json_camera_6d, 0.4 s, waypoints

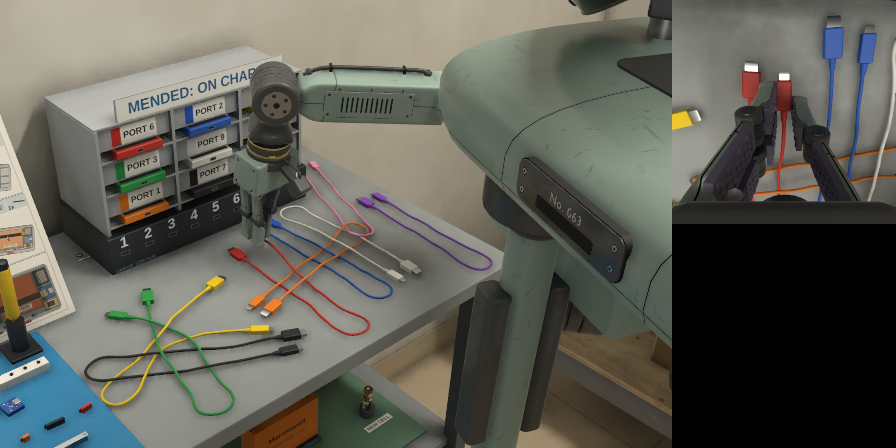R -122 8 1311, -15 78 61, 69 -36 63, 12. Base. Camera 737, 2 -85 -52
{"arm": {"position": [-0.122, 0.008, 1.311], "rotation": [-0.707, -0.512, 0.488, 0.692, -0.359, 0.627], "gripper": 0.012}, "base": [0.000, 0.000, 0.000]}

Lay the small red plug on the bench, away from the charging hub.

{"arm": {"position": [-0.113, -0.019, 1.253], "rotation": [-0.970, -0.243, 0.018, 0.143, -0.506, 0.850], "gripper": 0.000}, "base": [0.000, 0.001, 0.000]}
